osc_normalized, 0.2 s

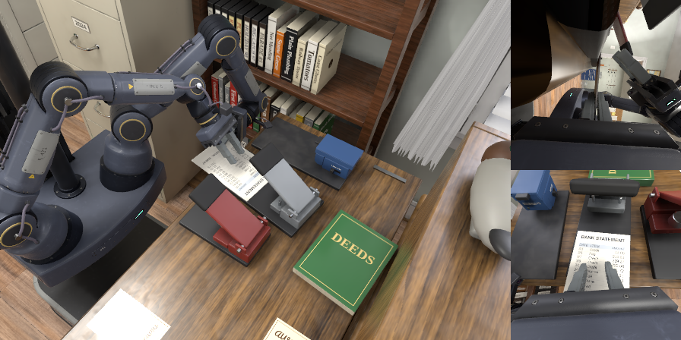R 356 299 62, 63 5 -78, 9 -100 0, 33. L 275 343 16, 13 -99 0, 0 0 100, 5. Camera 790 -311 907, -33 55 -77, 83 56 4

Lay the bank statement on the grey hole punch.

[0.002, 0.000, -0.090, 0.000, 0.000, 0.000, 0.39, 0.000, 0.000, 0.000, 0.000, 0.000, 0.000, 0.43]
